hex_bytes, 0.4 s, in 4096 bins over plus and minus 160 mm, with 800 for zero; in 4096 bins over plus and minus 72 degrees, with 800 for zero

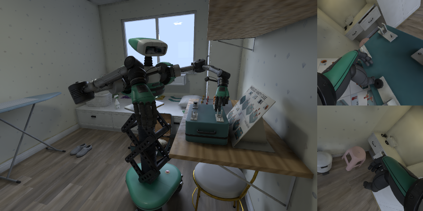R -42 220 509, 1 100 0, 34 0 -94, 42, tips 15 18 125, 21 75 125, 4 76 125, -12 76 122, -28 78 109. L 360 320 904, -1 100 0, 38 1 92, 41, tips 9 -19 124, 24 -75 126, 6 -75 125, -10 -40 66, -21 -39 59. Base. Camera 1336, -1 30 95, 100 4 0

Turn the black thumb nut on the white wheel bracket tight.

8008008008008008008FA8008008008008008008008008008008008008008008008BC8E080780080080094C8417FE803800800800800800800800800800800800800800800800
